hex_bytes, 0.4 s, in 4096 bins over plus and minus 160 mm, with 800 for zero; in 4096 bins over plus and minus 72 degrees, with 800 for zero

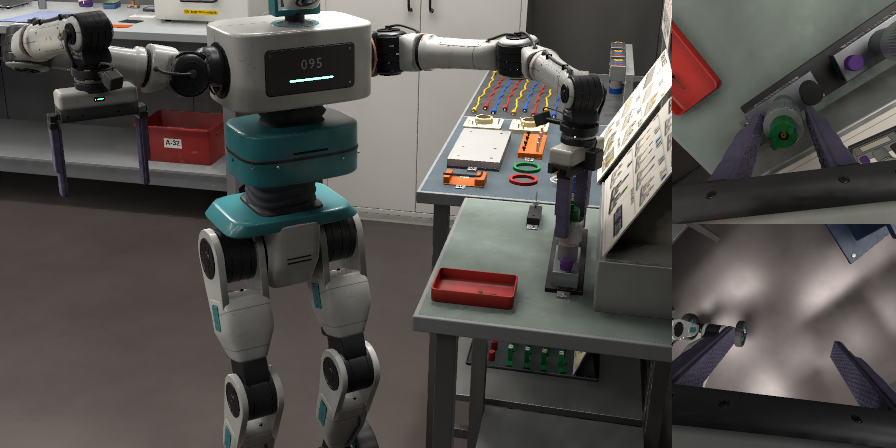R -401 526 1524, 0 100 0, -89 0 -45, 128. L 440 664 1651, 0 100 0, 66 0 75, 56. Base. Camera 771, 0 37 93, 100 1 0

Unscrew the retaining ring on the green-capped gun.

8008008008008008000008008017FE7FE8009728FE800800800
